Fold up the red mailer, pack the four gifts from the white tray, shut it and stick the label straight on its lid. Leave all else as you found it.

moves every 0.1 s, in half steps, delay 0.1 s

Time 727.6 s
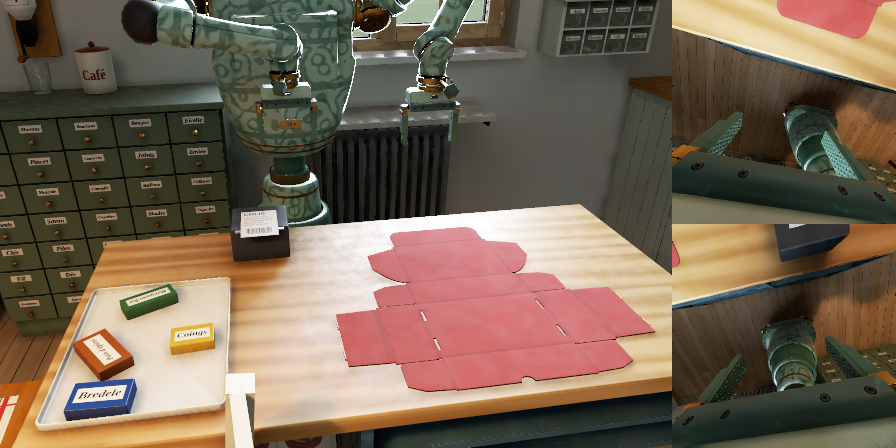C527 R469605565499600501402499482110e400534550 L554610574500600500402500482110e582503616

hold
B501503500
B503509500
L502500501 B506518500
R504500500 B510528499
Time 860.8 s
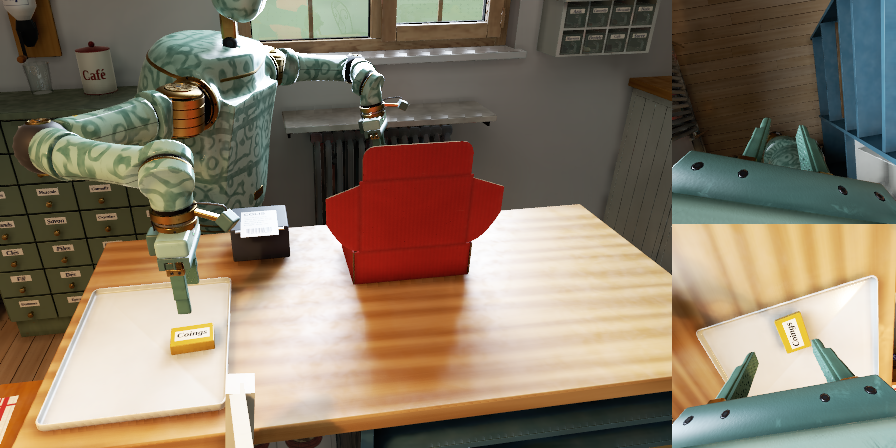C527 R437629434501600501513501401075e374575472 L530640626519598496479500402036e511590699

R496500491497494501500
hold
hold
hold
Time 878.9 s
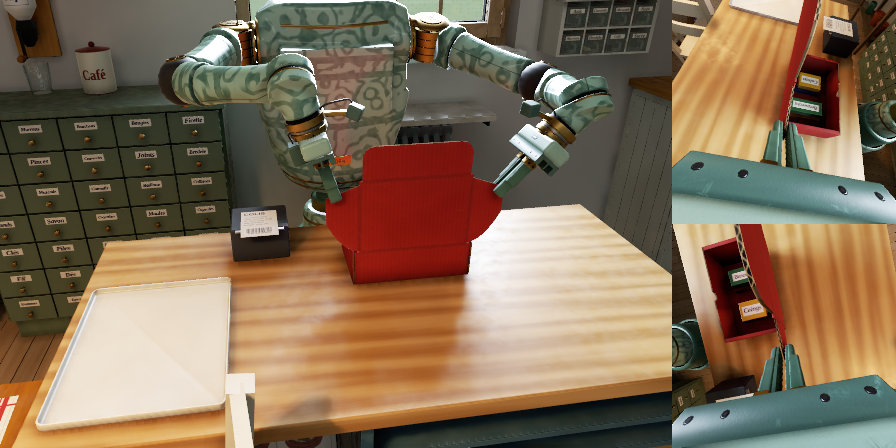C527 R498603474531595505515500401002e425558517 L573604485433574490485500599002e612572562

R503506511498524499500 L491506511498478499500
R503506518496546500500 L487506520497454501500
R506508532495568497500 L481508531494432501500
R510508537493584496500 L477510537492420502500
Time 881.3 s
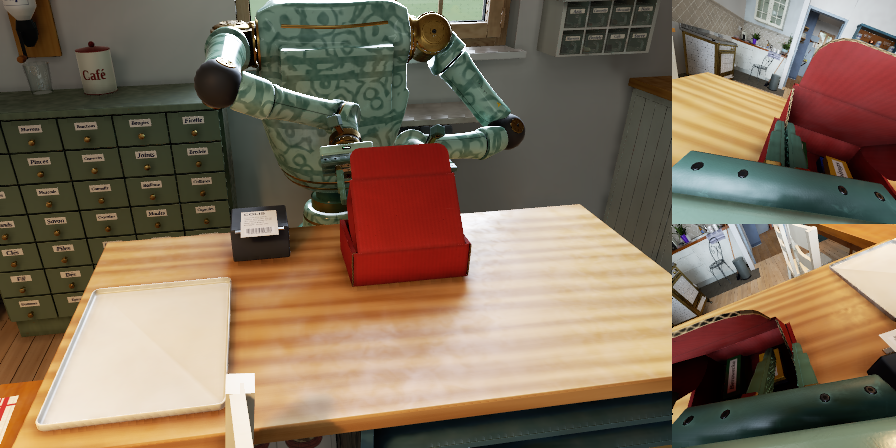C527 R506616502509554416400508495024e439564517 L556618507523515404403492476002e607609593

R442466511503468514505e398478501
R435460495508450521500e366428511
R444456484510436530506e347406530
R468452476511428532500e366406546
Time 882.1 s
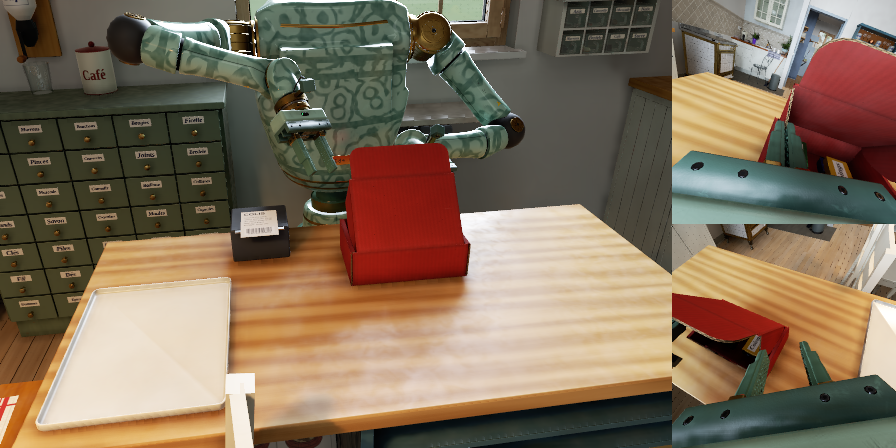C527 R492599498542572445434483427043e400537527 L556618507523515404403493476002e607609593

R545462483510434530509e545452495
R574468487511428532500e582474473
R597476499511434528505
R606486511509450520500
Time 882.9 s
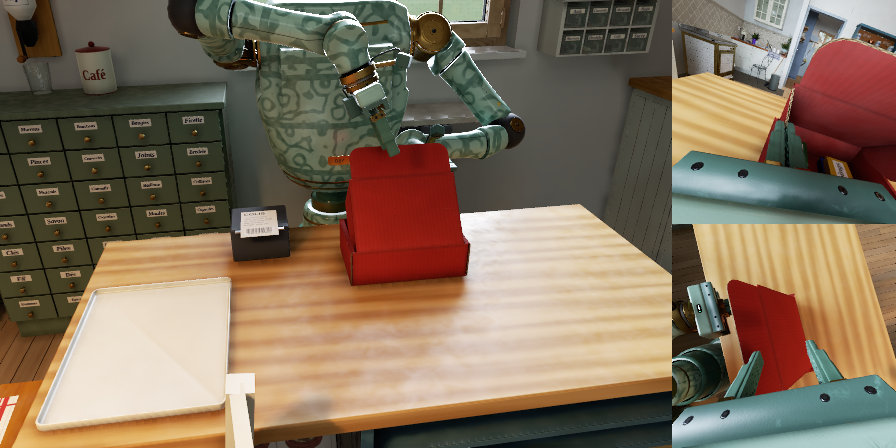C527 R530589498539592492513486402060e441528520 L556618507523515404403493476002e607609593

R541502509500498500500e543496506 L500500500
R517500503e515500502
R502500501500500500503
hold
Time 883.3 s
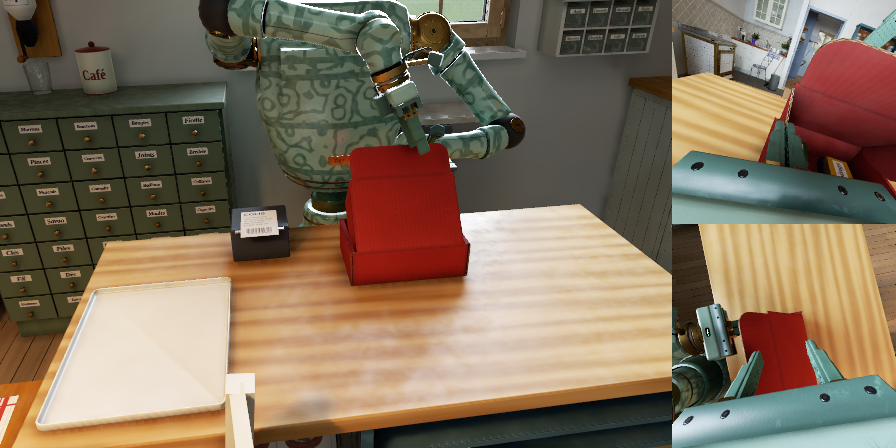C527 R538589499539592493514486402060e447527521 L556618507523515404403493476002e607609593

hold
hold
hold
R492510505
R488522512503502499500
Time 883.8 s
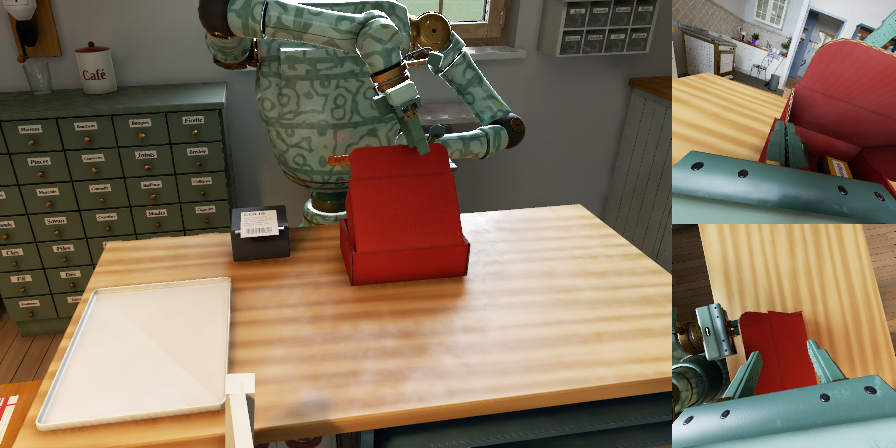C527 R538589500539592493515486402063e447528521 L556618507523515404403493476002e607609593

R490528520
R493530526
R495536527
R495542523
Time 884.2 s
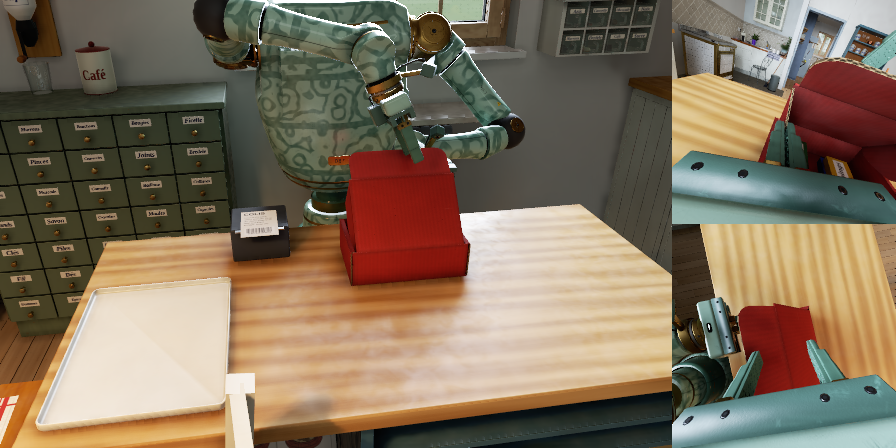C527 R536595504539592494513487402062e444529520 L556619508523514404403493476002e607610594

R496546514505498503500
R499548506508498502497
R498542499506498501500
R499534494503500502500
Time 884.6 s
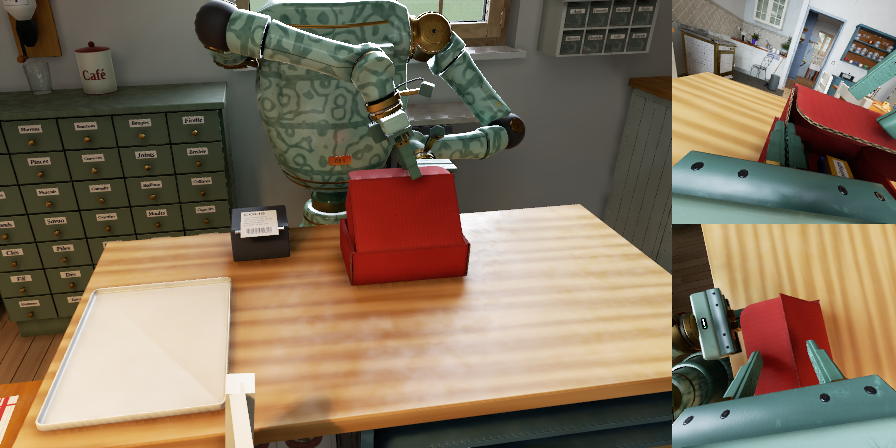C527 R536604506539592497514491401059e445534519 L556619508523514404403493476002e607610594

R499522494
hold
hold
hold
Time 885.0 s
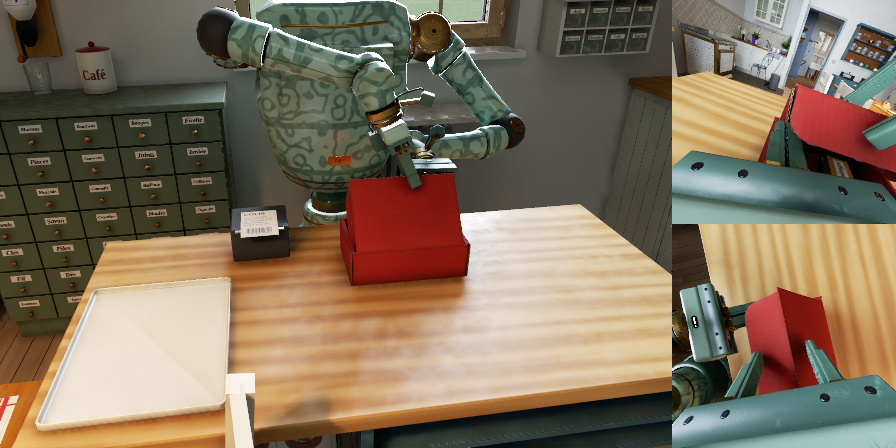C527 R536607505538592498513493401059e445537518 L556619507523515404403493476002e607609593

hold
hold
L500496500497500501522
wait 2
L499502502
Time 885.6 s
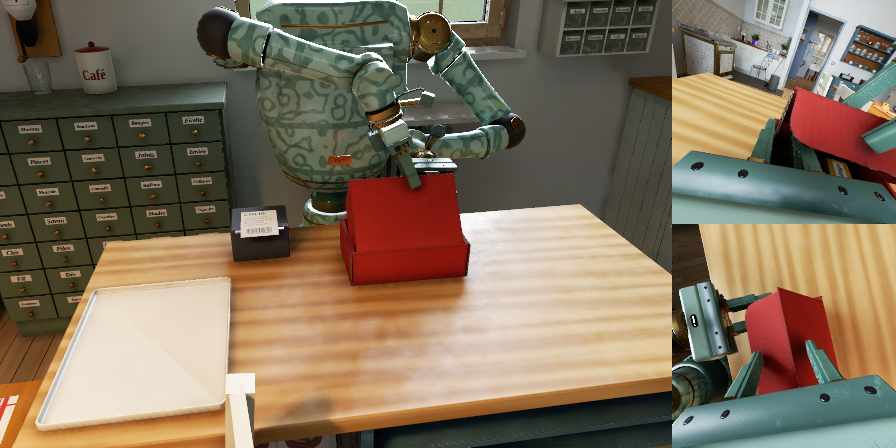C527 R536608505538592498514493401059e446537518 L556618507523514404403492476024e607609593

L497500512501504498500
L493496531501508494500
L505496534505522491492
L535502524516542489500
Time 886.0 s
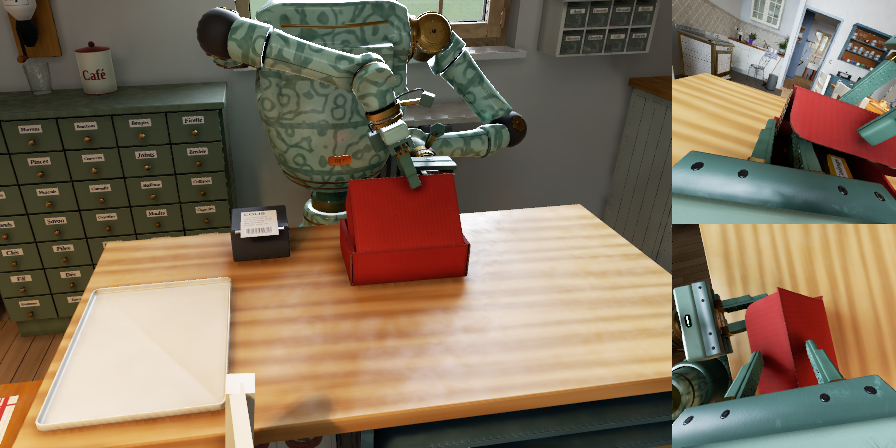C527 R536608505538592499514493401060e446537518 L555618511520514403402494479024e609609595

L540514504525558490484e606350530
L521532485533566492500e575362516
L506540475536568492500
L494534475525546494500
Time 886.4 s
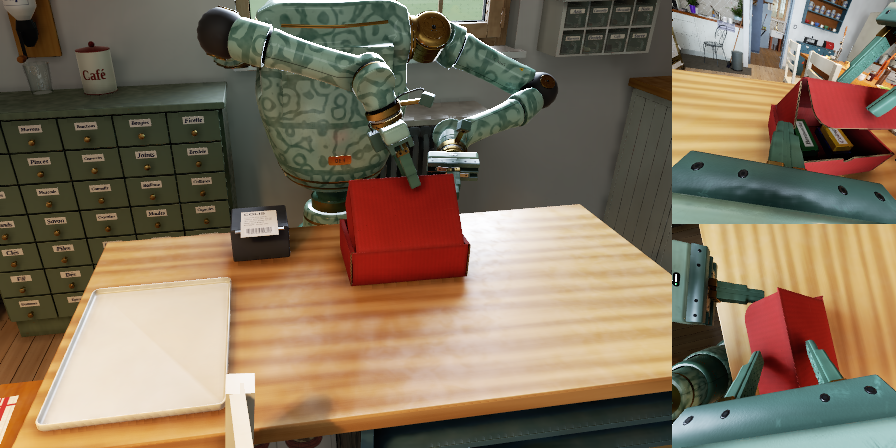C527 R536608505538592498514493401060e446537518 L561621512483531406402501518000e627583601

L487524475508518498500
L485522482
R501504498498500499496 L491522492
R502516501485500498500e505488503 L496514500
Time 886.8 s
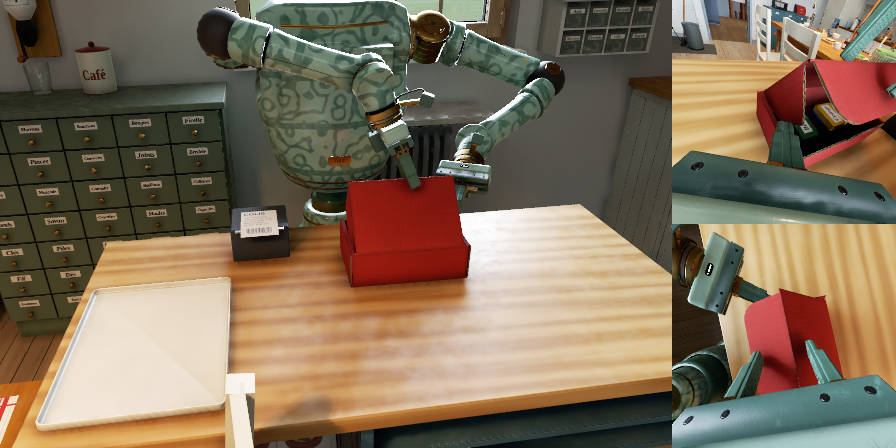C527 R536608505538592499514493401060e446537518 L559627507466540415407500537000e628579598

R502532504469502497500e514474508
R502540504464502497500e521472511
R502544501467500496500e525486509 L501504498
R502530501479498496500e518496504
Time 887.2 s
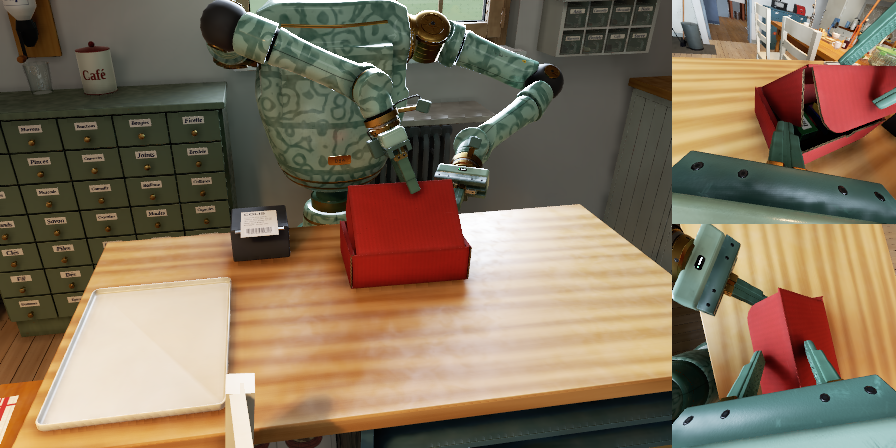C527 R536613506540590482513475404056e448533520 L559628507466540415407501538000e628580597

R501512498492500498497e508496502
Re504502500
hold
hold
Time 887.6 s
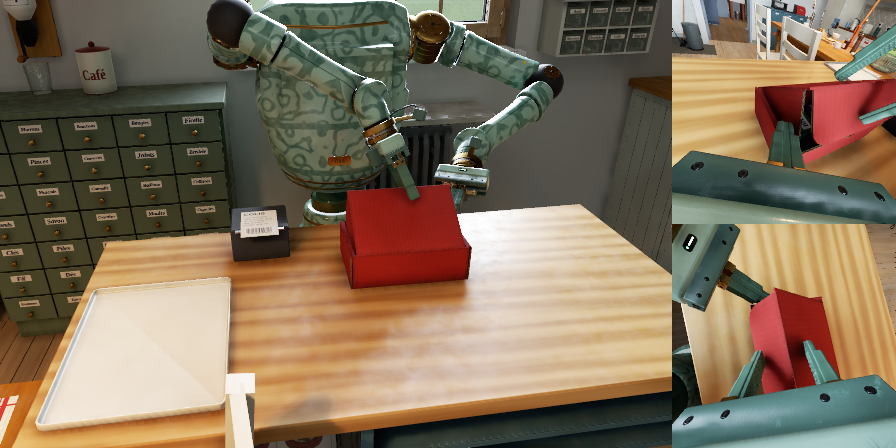C527 R536617507542587474512466407054e450532520 L559628507466540415407501537000e628580597

hold
R501506484508500502493 L500506500
R502510473515500502500 L500508500
R502508478
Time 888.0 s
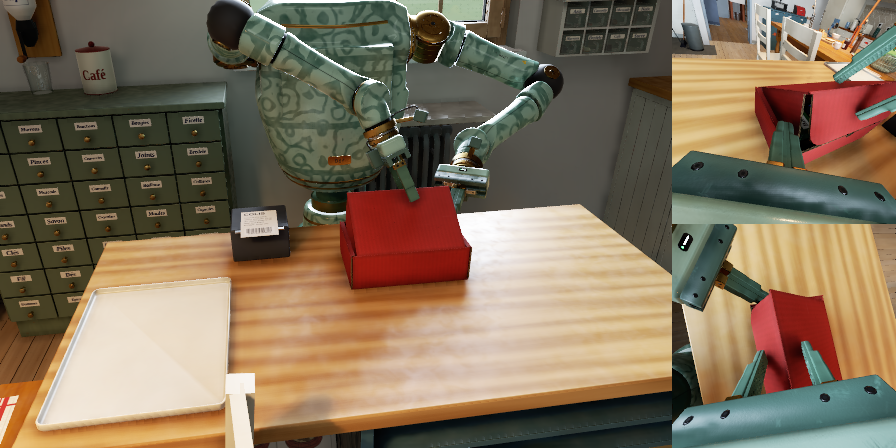C527 R536618505541588477513470406048e450533520 L559628507466540415407501537000e628580597

R500504488 L501510498
hold
hold
R498498487518500504497 L498510499
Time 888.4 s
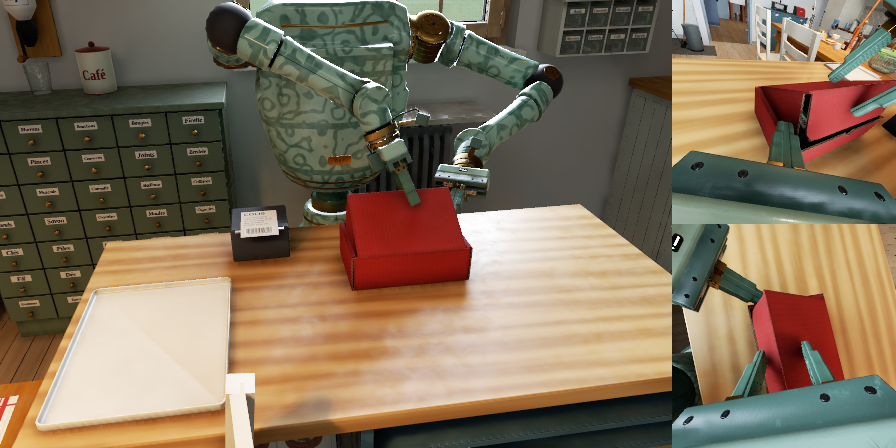C527 R536618504541589480513473405048e450535519 L559629507466539415407501537000e628580598

R499494483535498508500 L498512499
R501496487527496502500
L500512500
hold
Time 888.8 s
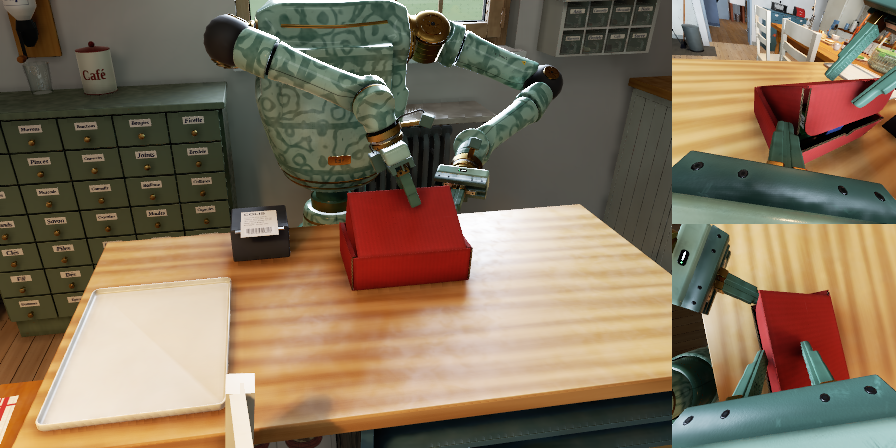C527 R536617502539592496515490402047e449540518 L559629506466539414407501537000e628581597

hold
hold
hold
R501516498479502499504e517464510
R499528502458502495500e535442519
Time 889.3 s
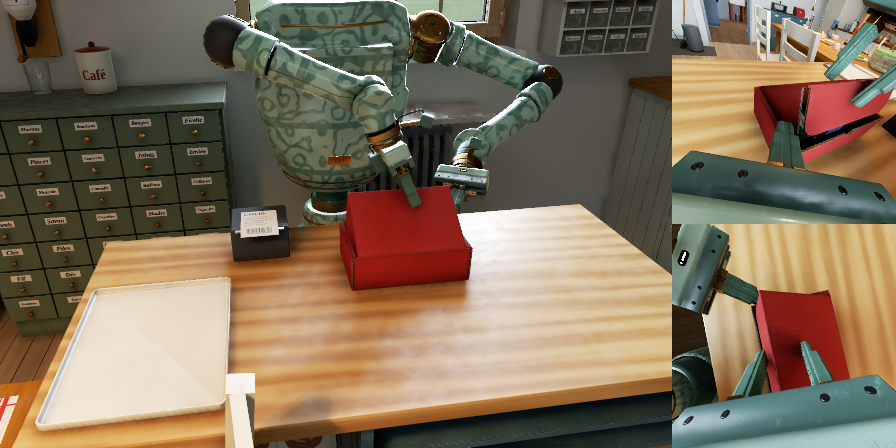C527 R536618502539592494514487402047e448540518 L559629506466539414407501537000e628581597

R499530506452500494500e532462517
R498528508464498494503e517502503
R498524511498498499500e504512498
R496520514534500507504e499510497
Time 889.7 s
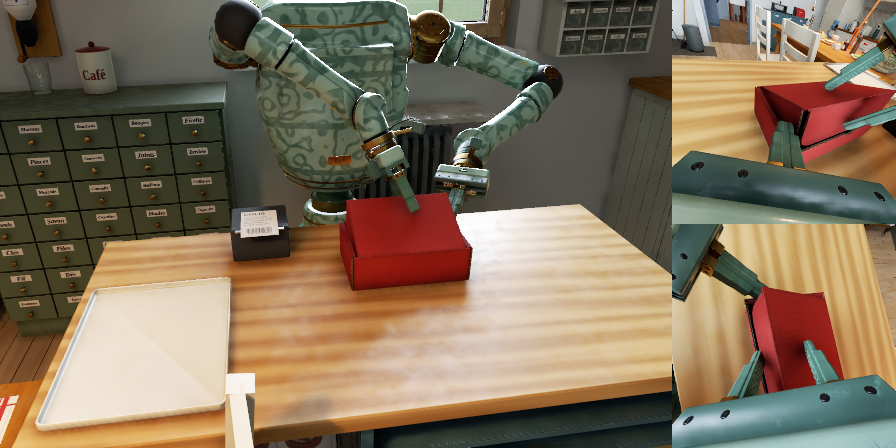C527 R536624505543585470514461409056e454533520 L559629507466539414407501537000e628581598

R497518517549500509500e490534489
R500518519552500506500e480562483
R499520516552500506500 L497512501504502500500
R499520513546498505500 L494512501
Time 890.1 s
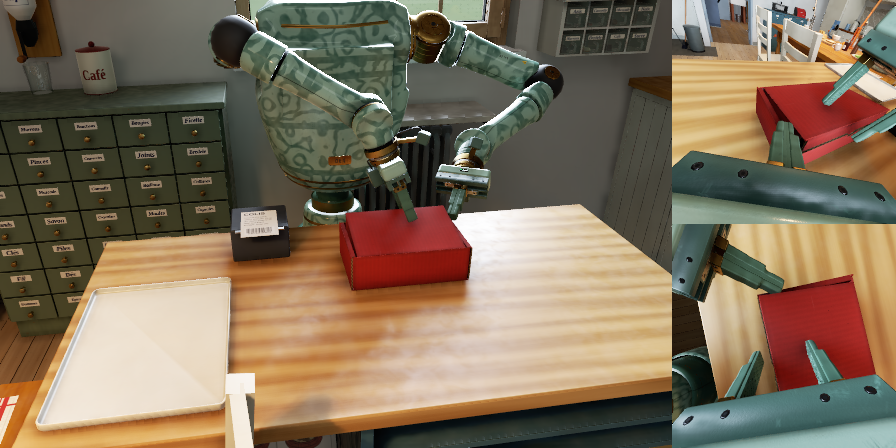C527 R535628508537593501514495401060e451540518 L559629506466539414407501537000e628580598

R499512509527498502500
R500504504510500499503
hold
hold
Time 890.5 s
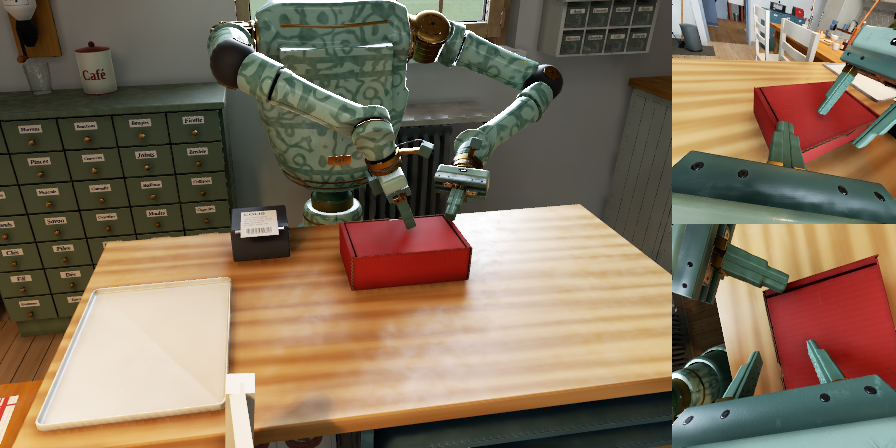C527 R535630509536592516514512402063e450550517 L559629506465539415408500538000e628580598

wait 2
R485474498502500501500 L504490498506498499500
R465450495504504500494 L502470492507498497500
R434446490518518494500 L488460493511504493500
R409456488531532488494e384494497 L476470501519510488500
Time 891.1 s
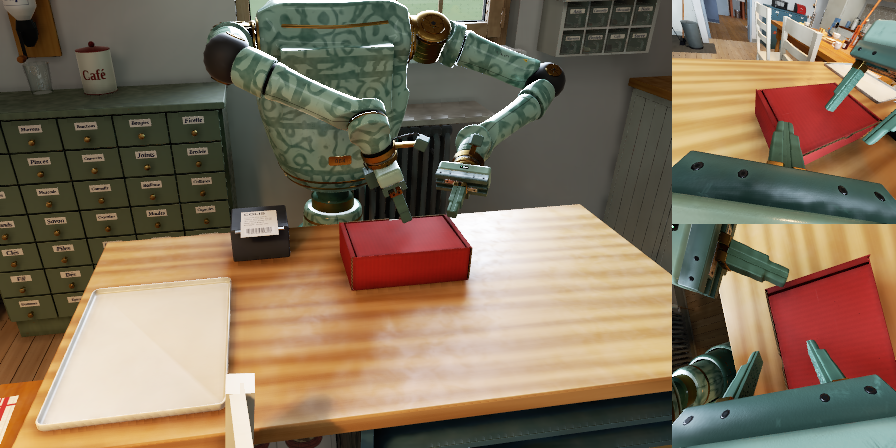C527 R531624509536592517513513402056e446547517 L559626505466541415407500537000e628578597

R395466484540542485500e369506506 L468478506525514487500
R393474483545544483494e364530519 L466484510527514486500
R391476482545544483500e365560532 L468488511526514485500
R390480479544544485496e374568544 L469490512525514487500
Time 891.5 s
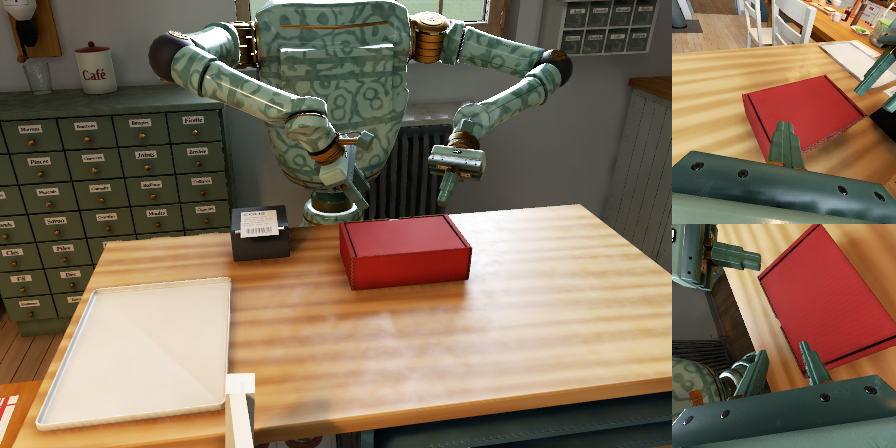C527 R507616505554579529484544412044e410552520 L552620506463560429412501547000e628567585

R389488478543544484500e385568556 L475490510521510489500
R389494478540542485496e403570562 L481492507517508492500
R389500478539540486500e420566566 L487494506513506494500
R387508477538538488500e433558567 L492496505508504495500
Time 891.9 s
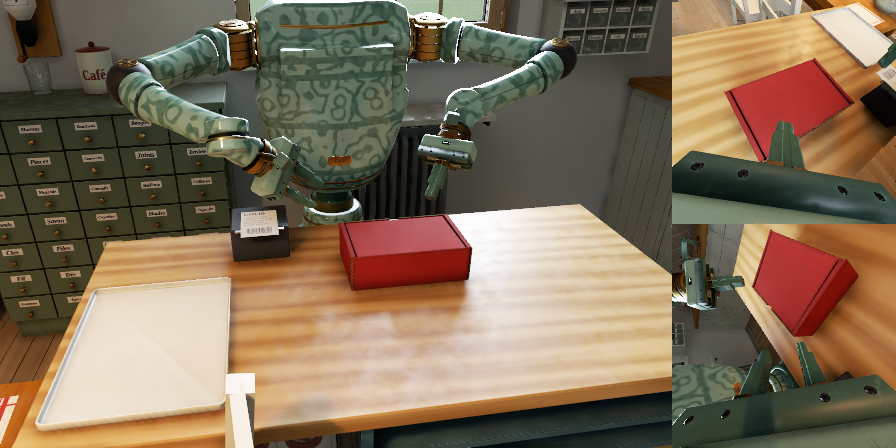C527 R485613501571564531467568435036e392563530 L547618508463571440415501553000e626562579

R385514476536536487500e446552565 L495500504504502498500
R390516477533534488495e459546559 L497500501
R393516476533534488500e471548555
R395516475532532489500e485562552
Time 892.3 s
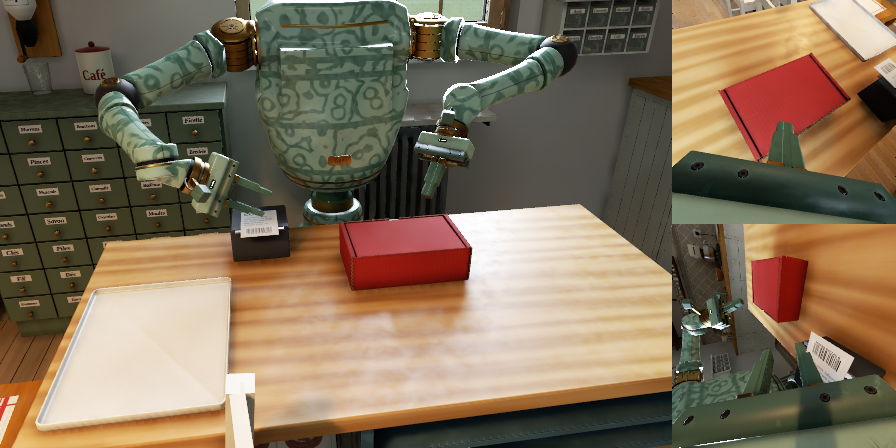C527 R461615495584548525461586466031e380574544 L545617509463574444416500555000e625560577

R411516480526526492500e496560540
R436514486519520493500e504546528
R468506492510512495500e505524515
R491502499e502510504
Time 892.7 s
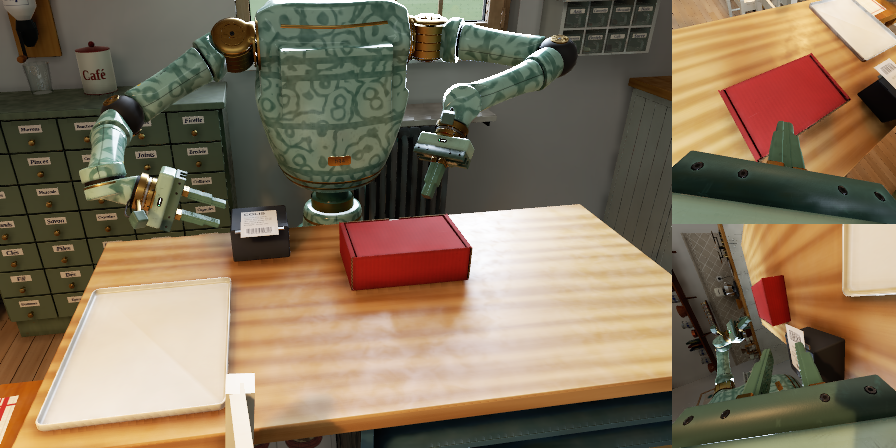C527 R441619491591538515463592492031e378586553 L545617508463574444416500555000e625560577

hold
hold
hold
hold
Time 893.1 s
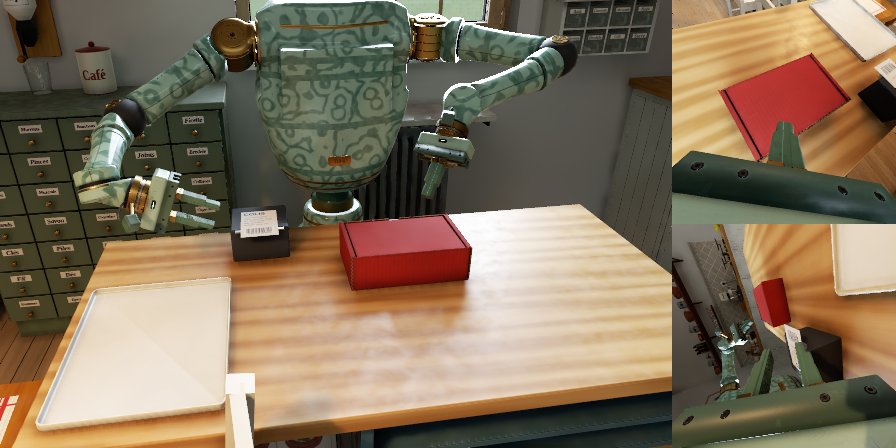C527 R440619491592537514463593494031e378587554 L545617508463574444416500555000e625560577

R503500499
hold
hold
hold
R508512502501500491500e517528503
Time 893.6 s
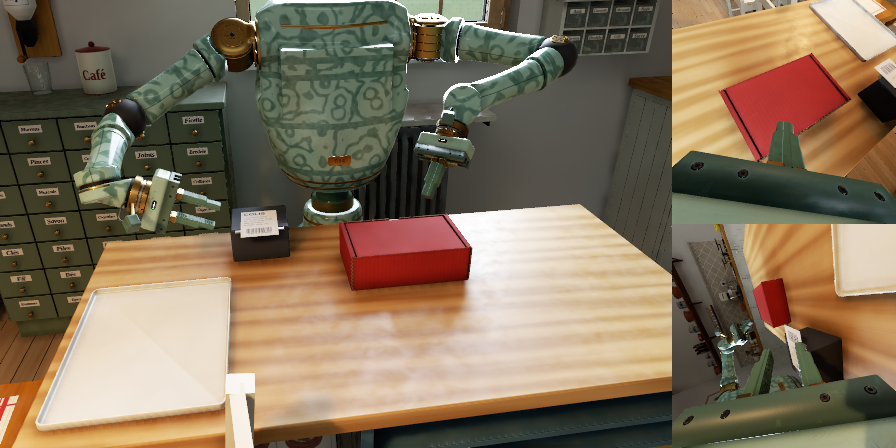C527 R440619491592537514463593494031e378587554 L546617508463574444416500555000e625560577

R516530505503500480500e537560504
R526546507506500468500e563586504
R535550508506500464494e583594502
R543538510504500474500e574572506
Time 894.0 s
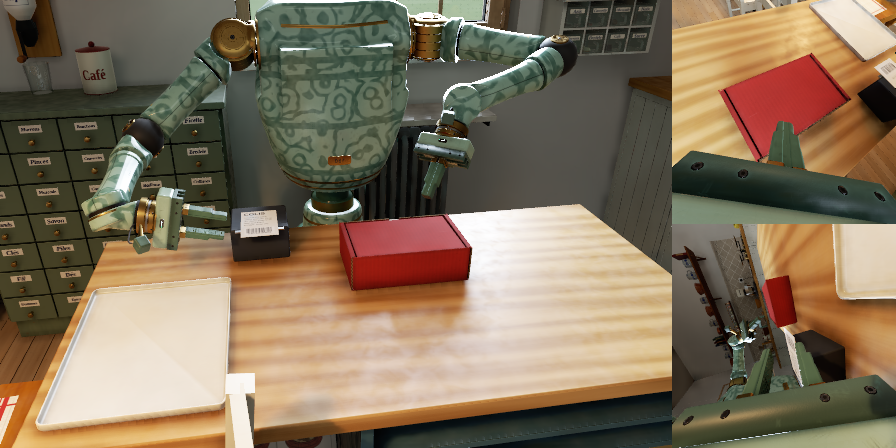C527 R445626492597519515481598497031e386599554 L546617508463574444416500555000e625560577

R546518509503500488497e547544508
R535504508e525524509
R523500505500500500478
R512500503
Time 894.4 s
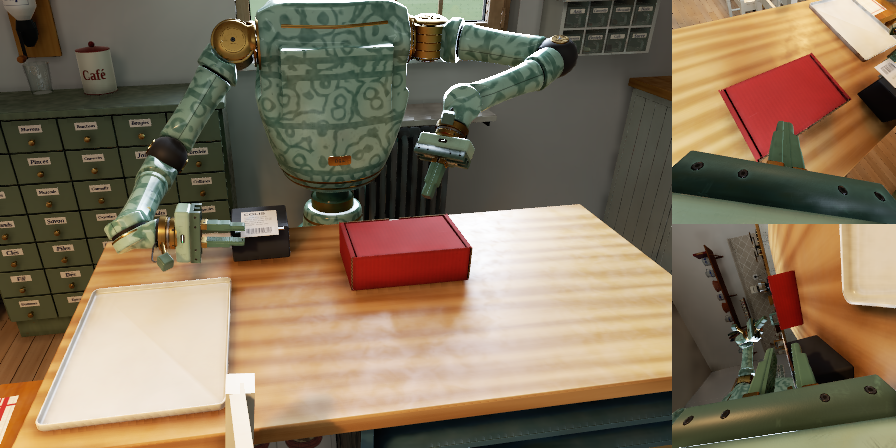C527 R453630493598510515490599499009e398610556 L546617508463574444416500555000e625560577

R506498501
hold
hold
hold
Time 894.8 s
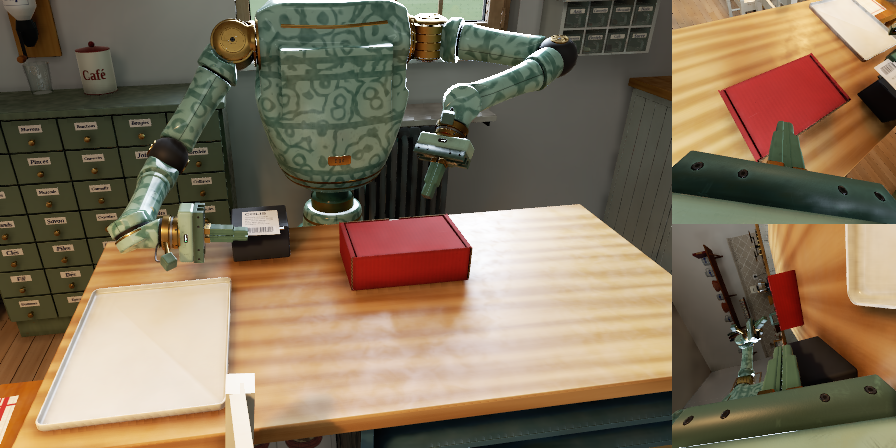C527 R454630493598510515490599499000e398611556 L546617508463574444416500555000e625560577

hold
hold
hold
R500494496
R501488491499500502500
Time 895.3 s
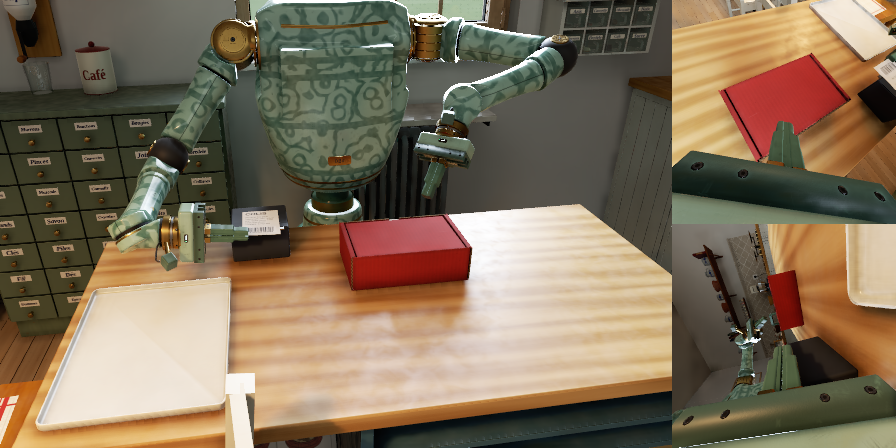C527 R454630493598511515489599499000e398611556 L546617508463574444416500555000e625560577

R502478482498500503500
R504468479500500504500
R507456476500500504500
R516448474499502506500
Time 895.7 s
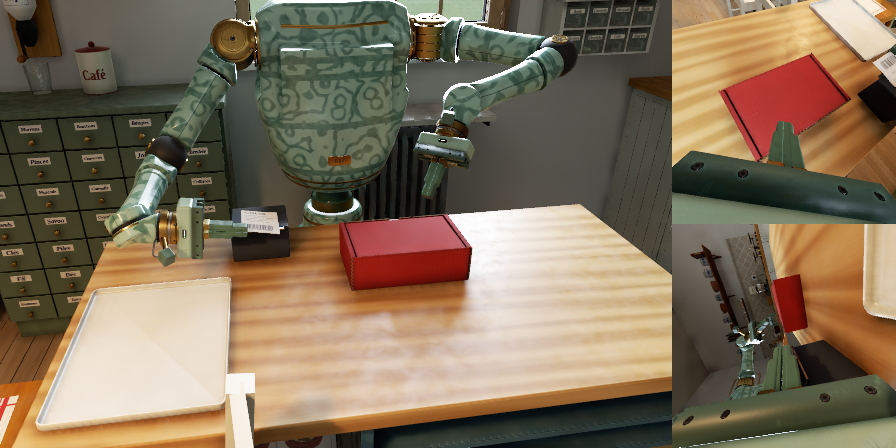C527 R455624489598513515487599498000e398608552 L546617508463574444416500555000e625560577

R549458474
R583474476501502503500
R605484475499502502500
R611488477498502503500
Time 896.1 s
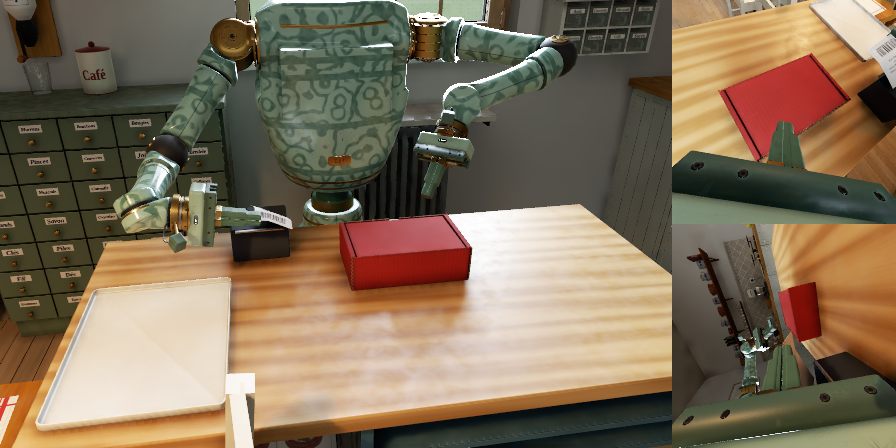C527 R468617483598517514484599498000e405607546 L546617508463574444416500555000e625560577

R615490477
R616492480499504502500
R617496485
R616502494
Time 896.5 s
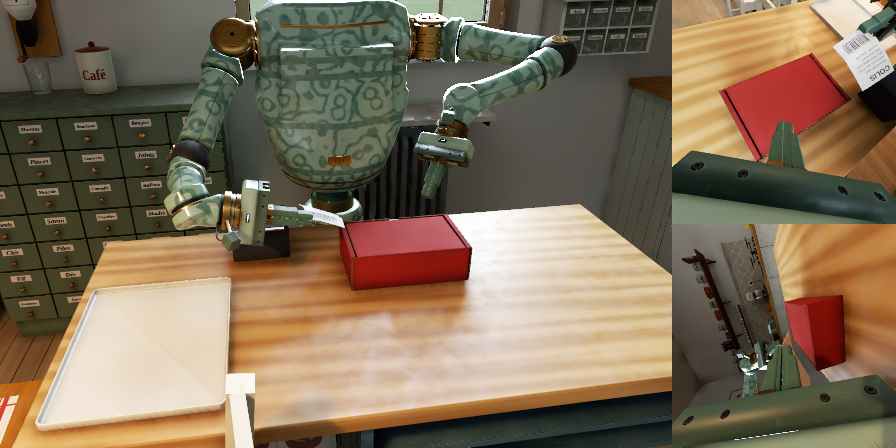C527 R491615479597518513482598498000e417608541 L546617508463574444416500555000e625560577

R616510506502502501500
R612512513
R589512515
R563510513
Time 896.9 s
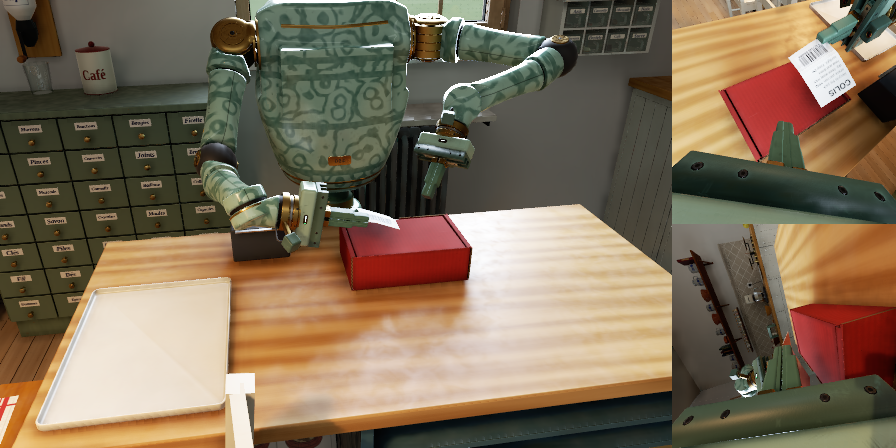C527 R519617480597519513481598498000e435609538 L546617508463574444416500555000e625560577

R532506506
hold
hold
R499500502
